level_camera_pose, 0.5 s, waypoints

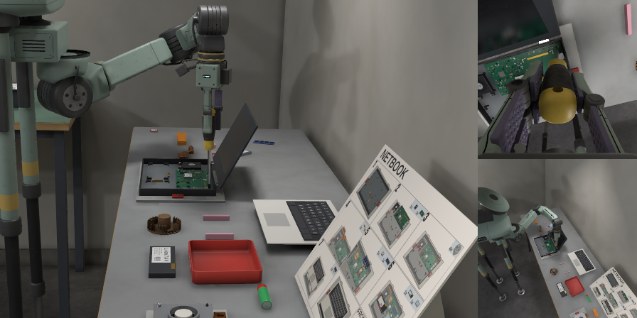R -54 405 1710, 1 100 -2, -20 -1 -98, 31. Base. Camera 592, 1 28 96, 100 -4 0
R487601677501600498480499402031 B500500500

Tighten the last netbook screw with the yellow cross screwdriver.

R487602678500600500405500469021
